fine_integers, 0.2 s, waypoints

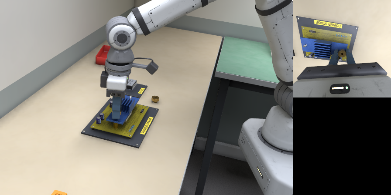R 608 60 69, -1 0 -100, 11 99 0, 24. Base. Camera 620 831 540, -10 -87 -48, -99 6 9
60781,6016,6905,-1679,-31256,-20,2428,0,0,0

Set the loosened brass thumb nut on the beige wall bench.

60797,6018,7377,-2497,-31200,-24,0,9,0,0
